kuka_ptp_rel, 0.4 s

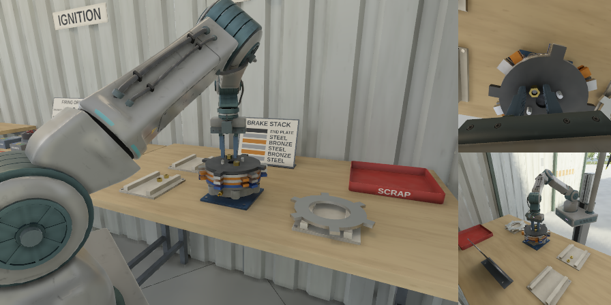R joints -6 55 52 73 -43 72 13, 580 343 135, 0 0 -100, 72 -69 0, 30. Torso joints 510. Base. Camera 89 -332 370, 57 78 -27, 81 -59 -2

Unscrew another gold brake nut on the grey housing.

PTP_REL {A1 -4.15, A2 -3.60, A3 -9.74, A4 0.20, A5 8.72, A6 -3.55, A7 47.14}
SET_torso({t1 1.0})
